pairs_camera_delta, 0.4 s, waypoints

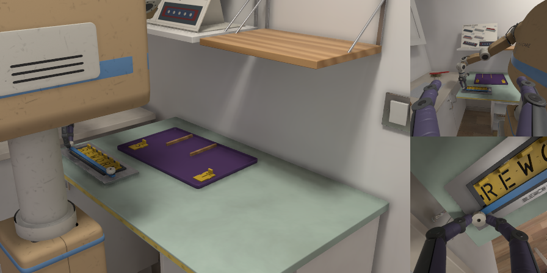R -444 17 1521, 1 93 37, 7 36 -93, 20, tips 0 -18 146, 0 18 146. L -682 -171 902, 67 -21 71, 75 23 -63, 126, tips 0 75 146, 0 -74 147. Base. Camera 614, -1 -93 -37

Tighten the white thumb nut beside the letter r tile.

R: position x=+0 y=+0 z=+0 rotation rx=+0.3 ry=+51.2 rz=+20.2 grip=-15 thumb thumb_x=+0 thumb_y=+9 thumb_z=-3 index index_x=+0 index_y=-14 index_z=-5 | L: position x=+0 y=+0 z=+0 rotation rx=-0.1 ry=+0.0 rz=-0.1 | base forward=+0 left=+0 turn_left=+0.0
